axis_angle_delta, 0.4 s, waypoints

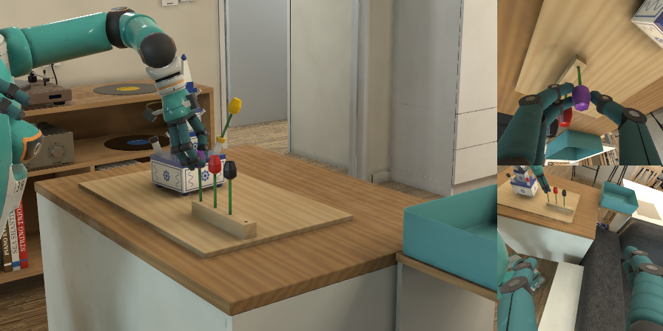R 155 -406 334, 69 31 -66, 56 -79 22, 126, tips 0 -75 146, 12 74 147, -12 74 147. L 499 25 133, 31 -11 -95, 56 83 8, 20, tips 0 22 145, 12 -17 147, -12 -14 146. Base. Camera 292 -1537 537, 19 95 -26, 98 -20 -2

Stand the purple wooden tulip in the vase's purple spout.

left position: -0.2 0.1 2.8; gripper: 0.4; thumb: 0.0 -0.8 -0.3; index: 0.0 0.6 -0.2; middle: 0.0 0.5 -0.2
base: 0.0 0.0 0.0
